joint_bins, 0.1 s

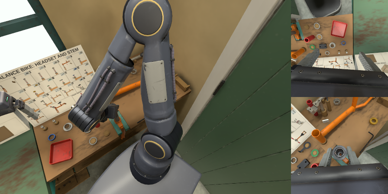R joints -7 24 31 135 -69 75 -32, 331 -206 959, 29 -55 -79, -88 -47 0, 40. L joints -30 30 -4 81 -16 79 2, 470 69 1081, 0 0 -100, 47 88 0, 110. Torso joints 511. Base. Camera 16 -56 1512, 34 -43 -83, -78 -62 0

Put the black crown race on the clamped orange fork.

128 128 128 128 128 128 128 68 128 128 128 128 128 128 128 255 128 128 128 128
